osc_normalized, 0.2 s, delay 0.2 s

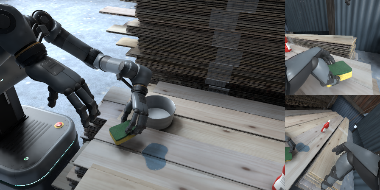R 561 -229 750, 0 0 -100, 100 0 0, 96, tips 17 -13 122, 29 106 124, 6 107 125, -18 107 121. L 594 4 494, -27 -54 -80, -72 66 -20, 46, tips 17 -13 123, 26 -73 124, 6 -78 124, -15 -74 122. Camera 867 -576 1103, -28 76 -58, 94 35 1

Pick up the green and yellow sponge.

[0.000, 0.000, 0.000, 0.000, 0.000, 0.000, -1.00, 0.000, 0.000, 0.000, 0.000, 0.000, 0.000, 0.000, 0.000, 0.000, 0.000, 0.000, 0.000, 0.163, -0.061, -0.006, 0.002, -0.005, 0.214, 0.37, 0.000, 0.000, 0.000, 0.000, 0.000, 0.000, 0.000, 0.000, 0.000, 0.001, 0.006, 0.004]
